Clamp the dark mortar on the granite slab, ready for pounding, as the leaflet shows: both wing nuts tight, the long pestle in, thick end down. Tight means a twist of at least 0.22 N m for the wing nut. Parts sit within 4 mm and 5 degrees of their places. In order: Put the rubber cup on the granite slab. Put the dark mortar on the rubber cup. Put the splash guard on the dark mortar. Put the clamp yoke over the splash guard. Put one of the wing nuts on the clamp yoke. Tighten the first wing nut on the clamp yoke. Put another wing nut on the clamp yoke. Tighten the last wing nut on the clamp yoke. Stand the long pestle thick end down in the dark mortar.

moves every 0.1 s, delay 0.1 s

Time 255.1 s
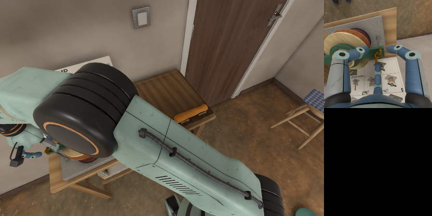C555 R395635304500600500401500515051t500467646i529517647m471517646e475546281

R500500500500442500500
R500500500500442500500
R500500500500442500500
R500499500500442500500
R500499500500443500500
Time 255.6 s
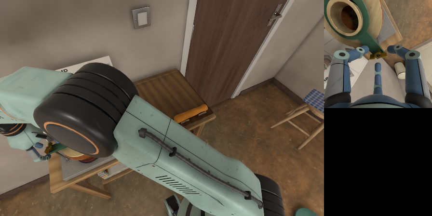C555 R395635304500600500443500418051t500467646i529517647m471517646e475546281

R500500500500446500500
R500500500500452500500t500505500i495497500m505497500
R500500500500462500500t500511500i490494500m510494500
R500500500500473500500t500511500i490494500m510494500
R500500500500486500500t500510500i490495500m510494500
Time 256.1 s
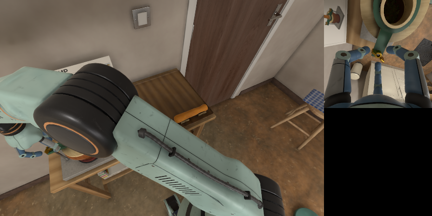C555 R395635304500600500533500406041t500472646i525514647m475514647e475546281

Rt500506498i491495496m509495496
Rt500516493i480489489m520489489
R500500500500500500500t500524487i472484480m528484480
Rt500515493i482490490m518490490
R501501500500502500500t500509496i486492492m513495493
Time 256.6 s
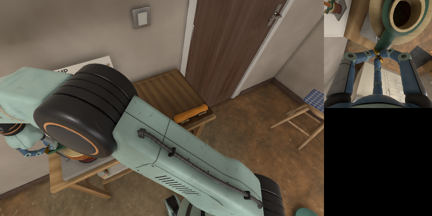C555 R395634304500600500545500411008t500488643i511506643m489503642e475547281

R501501501500514500500t500504498i487492492
R500501501500528500500t500503499i490494494m510499495
R501501501500543500500t500501500i492496496m508500497
R501502501500554500500t500499501i494497497m506501498
R501502501500558499500t500498501i496498498m504502499
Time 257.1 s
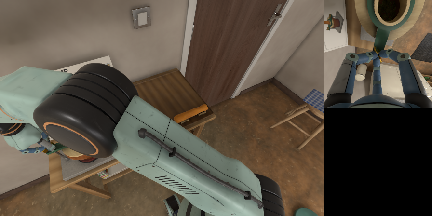C555 R395634303500600500507500400005t500491642i511506643m490502643e475546281

R501502500500559499500t500496502i497498499m502503500
R501502500500559500500t500495502i498499499m500503500
R501502499500558500500i499500500m499503501
R501502499500559500500m498503501
R500502499500559500500t500501500i497499499m501501500
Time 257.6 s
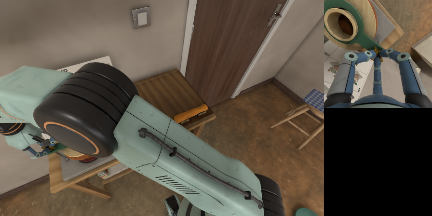C555 R395634304500600500414500449009t500486644i512506644m490504643e475546281

R500502499499558500500t500502499i495498498m504500499
R500502499499558500500t500503499i494498498m505499498
R499502499500559499500t500504499i494497498m506499498
R499502499500559499500
R499502499500559500500m505500499
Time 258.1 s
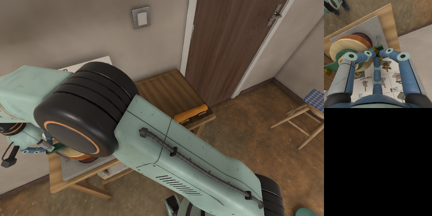C555 R395634304500600500416500554009t500486644i511506644m489503643e475546281

R499503500500560500500t500502499i496498498m504501499
R499503500500559500500t500501500i497499499m502502500
R499503500500559500500t500500501i499500500m501503501
R498503500500559499500i499501500m500504501
R498503501500559499500t500499501i500502501m499504502
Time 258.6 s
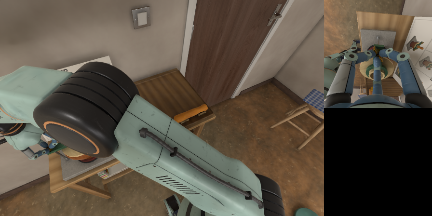C555 R395634304500600500511500599010t500486645i512506644m489504643e475546281

R499503501500559500500t500498500i501502501m498504502
R499503501500558500500m498504502
R499503502500555500500t500498500i502502501m498503501
R500503501500549500500i503502502
R500502501500538499500i502501502m501501500
